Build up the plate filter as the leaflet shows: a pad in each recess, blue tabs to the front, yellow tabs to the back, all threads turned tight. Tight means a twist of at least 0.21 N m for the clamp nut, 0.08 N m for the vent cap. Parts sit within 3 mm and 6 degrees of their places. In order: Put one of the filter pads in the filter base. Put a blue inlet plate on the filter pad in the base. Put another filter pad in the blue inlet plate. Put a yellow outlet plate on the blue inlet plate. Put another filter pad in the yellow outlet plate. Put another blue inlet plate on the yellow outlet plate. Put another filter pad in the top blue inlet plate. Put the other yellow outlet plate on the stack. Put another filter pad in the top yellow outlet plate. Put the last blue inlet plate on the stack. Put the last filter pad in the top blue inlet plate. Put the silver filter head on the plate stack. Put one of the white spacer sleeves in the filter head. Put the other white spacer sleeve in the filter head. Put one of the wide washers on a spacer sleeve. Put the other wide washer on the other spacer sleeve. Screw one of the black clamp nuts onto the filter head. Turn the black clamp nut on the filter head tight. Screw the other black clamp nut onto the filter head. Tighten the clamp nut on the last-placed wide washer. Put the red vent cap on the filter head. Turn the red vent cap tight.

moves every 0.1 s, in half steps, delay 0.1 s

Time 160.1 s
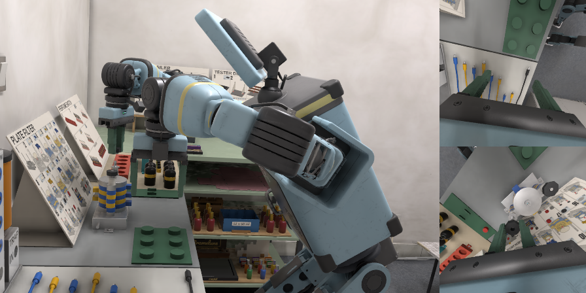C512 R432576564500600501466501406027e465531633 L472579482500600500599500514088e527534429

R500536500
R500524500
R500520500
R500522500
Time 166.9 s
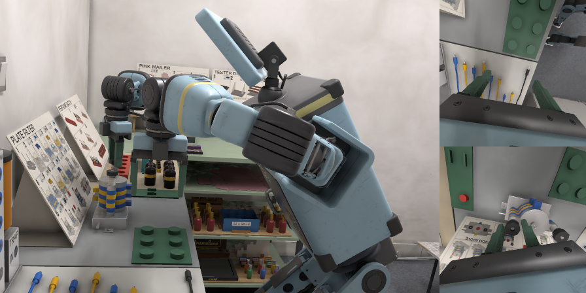C512 R432585564500600501559501419036e463539634 L472579483500600500599500514088e527534429

R500500500500500500500
R500500500500502500480
R500500500
hold
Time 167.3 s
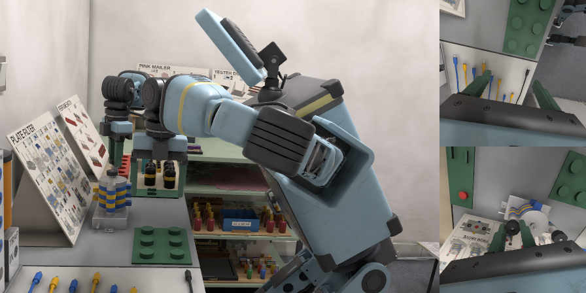C512 R432585564499600501560501420027e463540634 L472579482500600500599500514088e527534429

hold
R500500500500524500500e502492499
R500500500500566500500
R500500500500598500500
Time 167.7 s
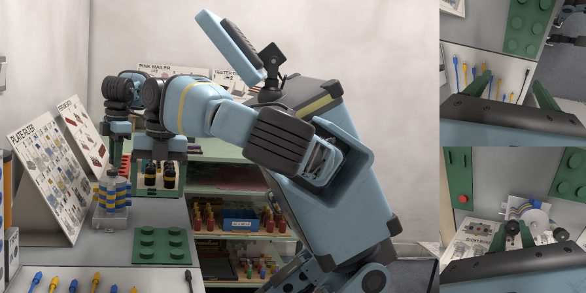C512 R432585564500600501549501413027e463539634 L472579482500600500599500514088e527534429

R500500500500608500500
R500500500500608500500e504482499
R500500500500610500500
R500500500500610500500
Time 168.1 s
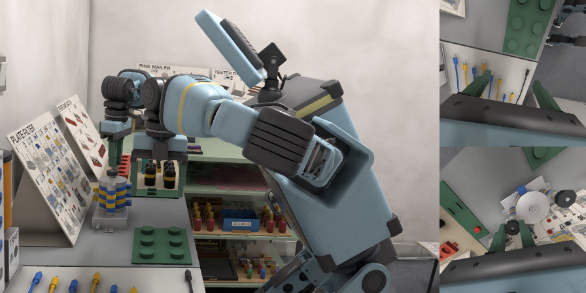C512 R432585564500600501473501404027e463537634 L472579483500600500599500514088e527534429

R502500499500608500500
R502500499501608502500
R502500499500610500500e504482495
R500500497500610500500
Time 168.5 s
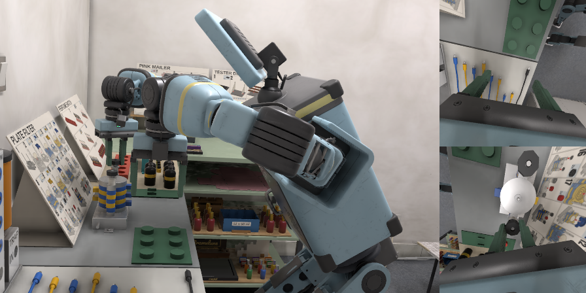C512 R432585564500600501412500453027e464534634 L472579483500600500599500514088e527534429

R499500498501608502500
R499500498500608500500
R499500498500610500500
R499500498501610502500e506480495
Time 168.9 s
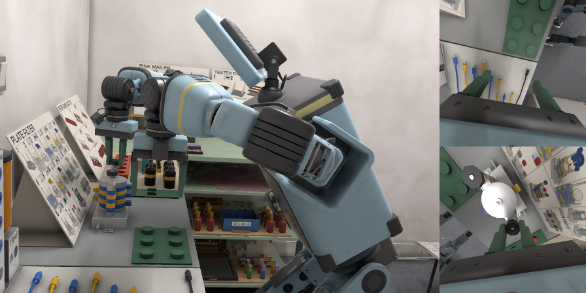C512 R432585564500600501405500531027e465531633 L472579483500600500599500514088e527534429

R499500498501610502500
R499500498501610502500
R499500498501608502500
R499500498501610502500e509476491
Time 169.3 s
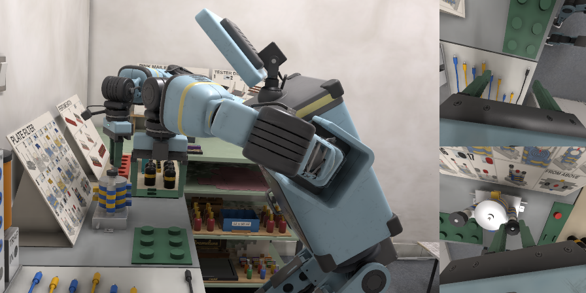C512 R432585564500600501457499590027e466528633 L472579483500600500599500514088e527534429

R499498498501610502500
R499498498500610500500
R499498498500608500500
R499498498501608502500e511476487
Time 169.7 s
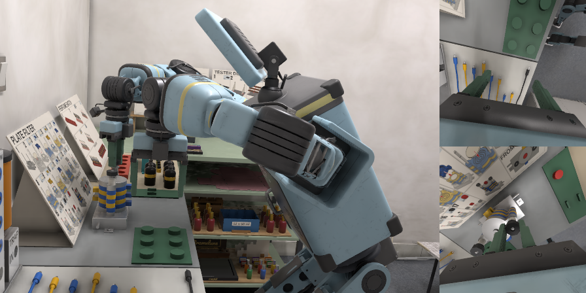C512 R432585564500600501536500593027e468523632 L472579483500600500599500514088e527534429

R500498500500608500500
R500498500500610500500
R500498500502610499500
R500498500500608500500
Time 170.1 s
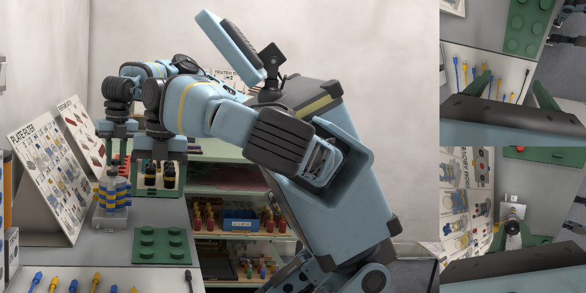C512 R432585564499600501592500539027e470519630 L472579482500600500599500514088e527534429

R500498500500610500500e514472482
R500498500500586500500
R500498500500542500500
hold
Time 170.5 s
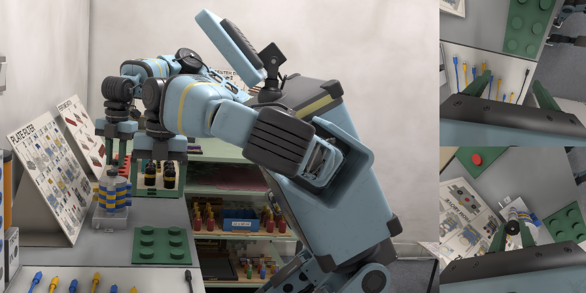C512 R432585564499600501596501473027e472514627 L472579482500600500599500514088e527534429

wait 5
R500496500
hold
hold
R500496500500500500510
R500496500500500500509
hold
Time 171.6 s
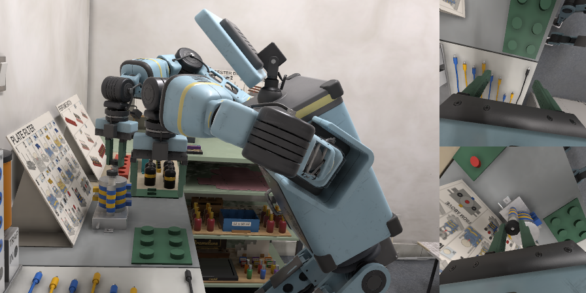C512 R432585564499600501596501472029e472514627 L472579482500600500599500514088e527534429

hold
R502502499502478499500
R502502499502436499500
R500502500500404500500
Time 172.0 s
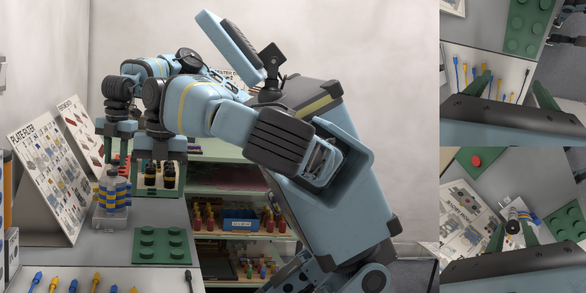C512 R432585564500600501597501477036e472514627 L472579483500600500599500514088e527534429

R498500501500394500500
R500500500500394500500
R500500500500394500500
R500500500500394500500e491518509
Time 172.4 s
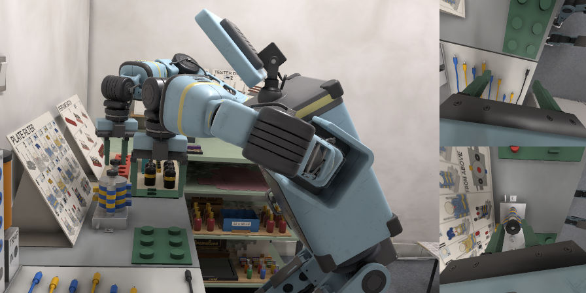C512 R432585564499600501587500549036e470519630 L472579483500600500599500514088e527534429

R500500500500394500500
R500500500500394500500
R500502500502394499500
R500500500500394500500
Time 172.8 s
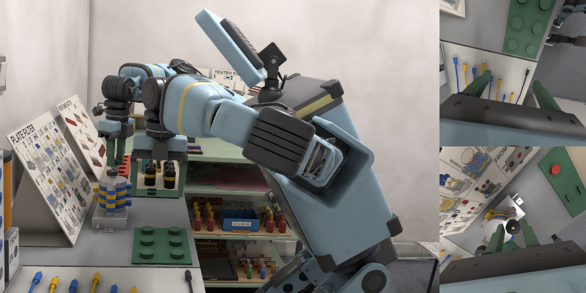C512 R432585564499600501537499593036e468524632 L472579482500600500599500514088e527534429

R500500500499396498500e496514508
R501500502500394500500
R500500500500394500500
R500500500500394500500
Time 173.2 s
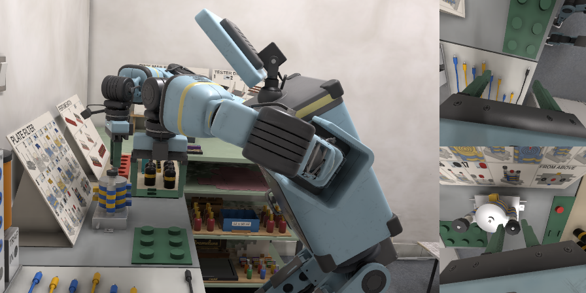C512 R432585564499600501451499587036e466527633 L472579483500600500599500514088e527534429

R500500500502394499500
R500500500500394500500e497510502
R500500500500394500500
R500500500500396500500
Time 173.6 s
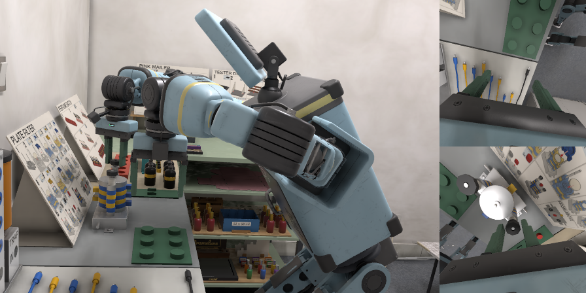C512 R432585564499600501407499536036e465531633 L472579483500600500599500514088e527534429

R499500498500394500500
R500500500502394499500
R500500500502394499500e498510501
R500500500500394500500
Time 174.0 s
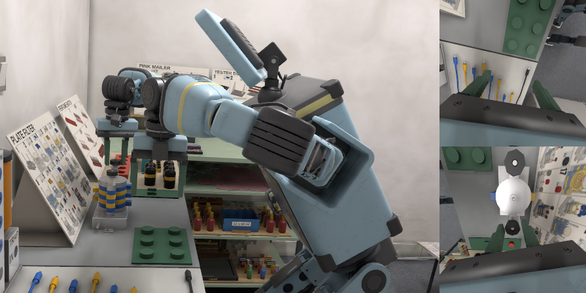C512 R432585564499600501413500452036e464534634 L472579482500600500599500514088e527534429

R500500500500394500500
R500500500502394499500
R500500500500394497500e498510501
R500502500499394498500
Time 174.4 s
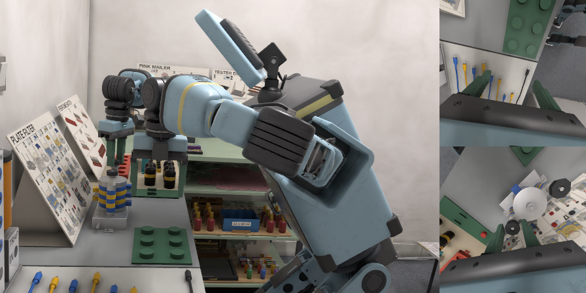C512 R432585564499600501473501404036e463537634 L472579483500600500599500514088e527534429

R500500500500394500500
R500500500500416500500
R500500500500458500500
hold
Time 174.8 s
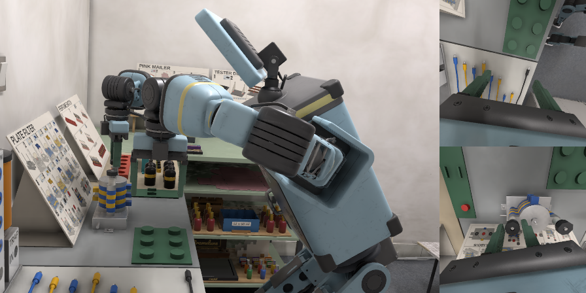C512 R432585564500600501543501410036e463539634 L472579483500600500599500514088e527534429

hold
R500500500500500500480
hold
hold
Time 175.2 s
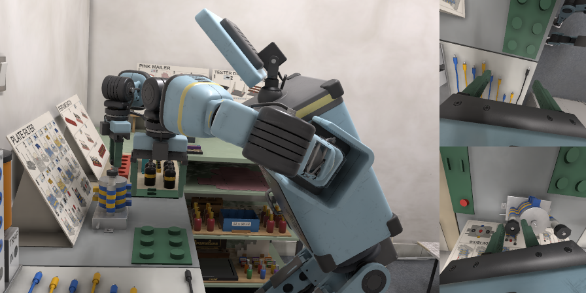C512 R432585564499600501548501412028e463539634 L472579482500600500599500514088e527534429

hold
R500500500500524500500
R500500500500566500500e503488500
R500500500500596500500
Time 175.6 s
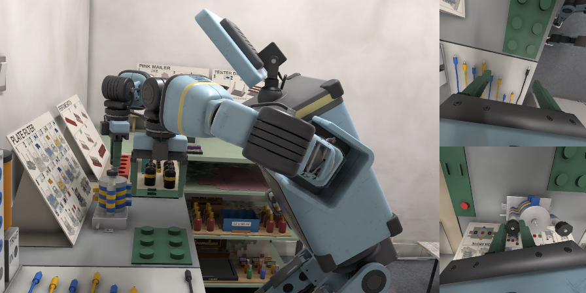C512 R432585564499600501542501409027e463539634 L472579483500600500599500514088e527534429

R500500500500606500500
R500500500500606500500
R499500498500604500500e504486499
R499500498500604500500
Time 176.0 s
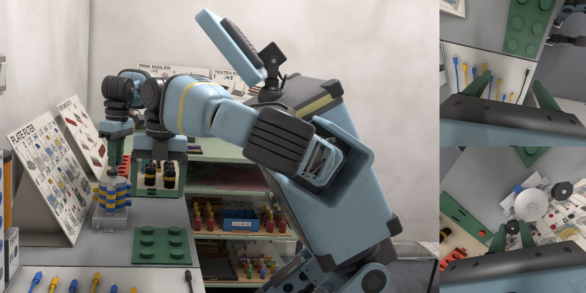C512 R432585564500600501469501405027e463537634 L472579483500600500599500514088e527534429

R500500500500606500500
R500500500501606502500
R500500500501606502500e504482495
R499500498501606502500
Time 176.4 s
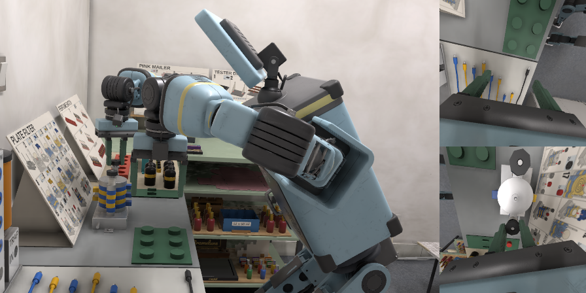C512 R432585564500600501407500463027e464534634 L472579483500600500599500514088e527534429

R499500498501606502500
R499500498501606502500
R500498500501606502500e506478495
R500498500501606502500
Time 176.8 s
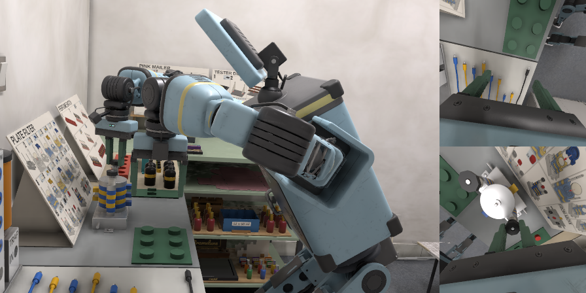C512 R432585564500600501408500540027e465531633 L472579483500600500599500514088e527534429

R499498498501606502500
R499498498501606502500
R499498498501608502500
R500498500501608502500e507476490
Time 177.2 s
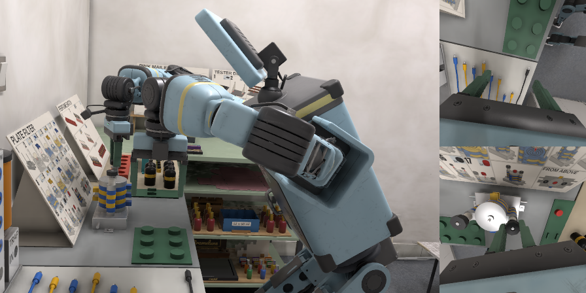C512 R432585564500600500463499593027e466528633 L472579483500600500599500514088e527534429

R500498500503606500500
R500498500503606500500
R500498500503606500500
R500498500502606499500
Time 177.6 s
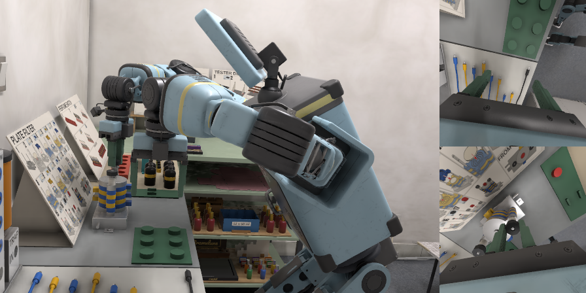C512 R432585564499600500540500592027e468524632 L472579483500600500599500514088e527534429

R500498500502606499500e512472486
R502498499502606499500
R502498499502606499500
R502498499502606499500
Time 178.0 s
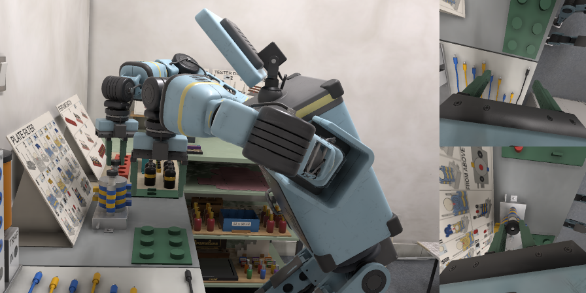C512 R432585564499600500589500545027e470519630 L472579483500600500599500514088e527534429

R502498499502606499500
R500498500502584499500
R500498500502542499500
hold
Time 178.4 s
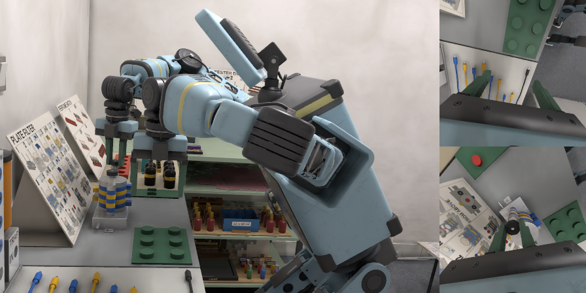C512 R432585564499600501596501472027e472515628 L472579483500600500599500514088e527534429

hold
R502498499500500500510
R502498499500500500509
R500500500502500499500
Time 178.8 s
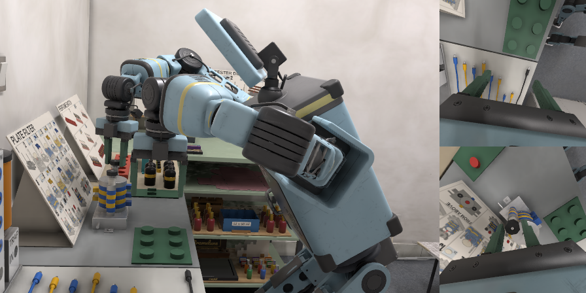C512 R432585564499600500595501470036e472514628 L472579482500600500599500514088e527534429

hold
R500502500502492499500
R500500500500456500500
R500500500500416500500
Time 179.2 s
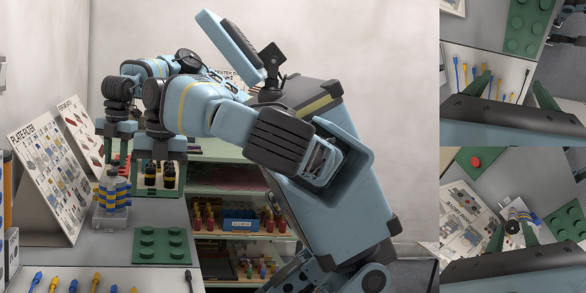C512 R432585563499600501597501476036e472514627 L472579482500600500599500514088e527534429

R501500502500398500500
R498500501500396500500
R498500501500394500500
R500500500500392500500e490520507
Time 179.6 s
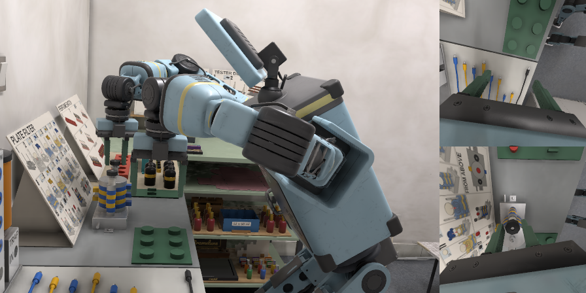C512 R432585564499600501588500548036e470519630 L472579483500600500599500514088e527534429

R500502500502394499500
R500500500502394499500
R500500500500394500500
R500500500499394498500e495514506
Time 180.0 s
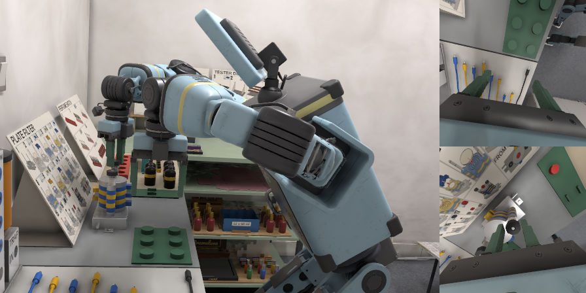C512 R432585564499600502538499593036e468524631 L472579482500600500599500514088e527534429

R500500500499394498500
R500500500500394500500
R500502500500394500500
R500500500500396500500
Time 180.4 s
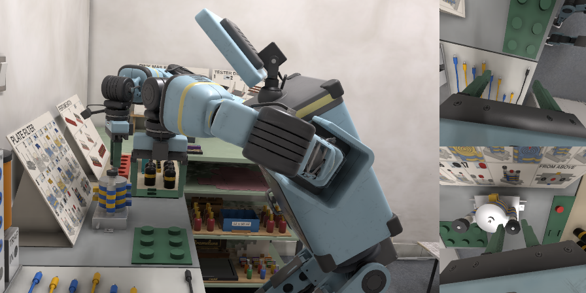C512 R432585564500600501452499588036e466527632 L472579482500600500599500514088e527534429

R500500500500396500500e497510502
R500500500500392500500
R500500500500392500500
R500500500500394500500
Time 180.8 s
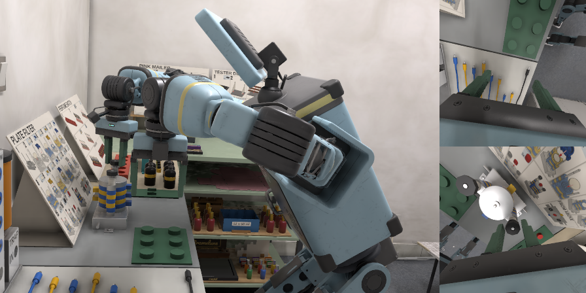C512 R432585564499600501404499528036e465530633 L472579482500600500599500514088e527534429

R500500500500396500500
R500500500502396499500
R500500500502394499500e498510501
R500500500500392500500
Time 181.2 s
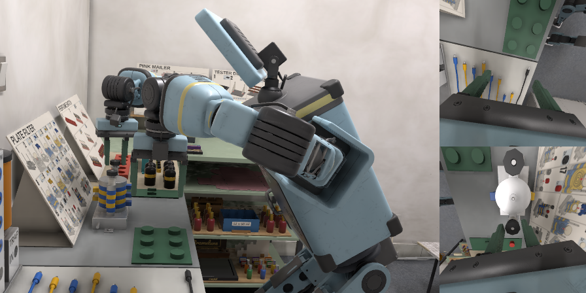C512 R432585564499600501408500462036e464534634 L472579483500600500599500514088e527534429

R500500500500394500500
R500500500502394499500
R500500500500394497500e498510501
R500500500499394498500
